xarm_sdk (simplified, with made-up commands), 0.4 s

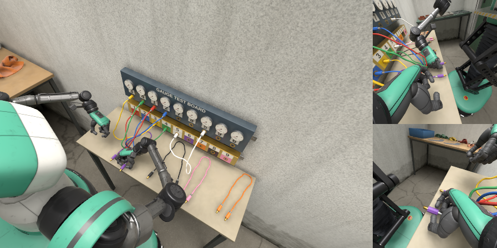R 316 71 1, -47 -5 -88, -11 99 0, 10, tips 17 29 106, 17 65 108, 7 43 74, -10 41 63, -22 40 57. L 354 252 104, -45 -9 -89, -21 98 1, 15, tips 17 -25 107, 17 -68 108, 6 -43 74, -10 -40 66, -21 -39 59. Base. Camera 45 -386 967, 58 26 -77, 50 -86 8
right.set_servo_cartesian([315.9, 71.2, 1.5, -180.0, -28.0, -173.7])
right.set_gripper_position(92)
right.move_thumb(17.2, 28.8, 106.4)
right.move_index(17.4, 65.2, 108.2)
right.move_middle(6.7, 43.2, 73.7)
right.move_ring(-9.6, 40.6, 62.6)
right.move_little(-21.8, 39.9, 56.6)
left.set_servo_cartesian([353.8, 251.9, 103.7, 179.5, -27.5, -167.7])
left.set_gripper_position(135)
left.move_thumb(16.9, -25.3, 106.7)
left.move_index(17.2, -68.0, 107.5)
left.move_middle(6.3, -43.2, 73.7)
left.move_ring(-9.9, -40.1, 66.0)
left.move_little(-21.3, -38.7, 59.2)
base.move(0.0, 0.0, 0.0)

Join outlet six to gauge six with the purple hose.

right.set_servo_cartesian([313.8, 71.3, -1.8, -179.9, -28.0, -173.8])
right.move_thumb(16.8, 28.9, 106.6)
right.move_index(17.2, 65.4, 108.2)
right.move_middle(6.7, 43.2, 74.7)
right.move_ring(-9.7, 40.6, 65.0)
right.move_little(-20.9, 39.0, 60.0)
left.set_servo_cartesian([353.8, 251.6, 103.7, 179.5, -27.5, -167.7])
left.move_index(17.4, -68.4, 107.3)
left.move_middle(6.3, -43.2, 73.9)
left.move_ring(-9.9, -40.2, 66.3)
left.move_little(-21.0, -38.7, 59.3)
base.move(0.0, -0.2, 0.0)
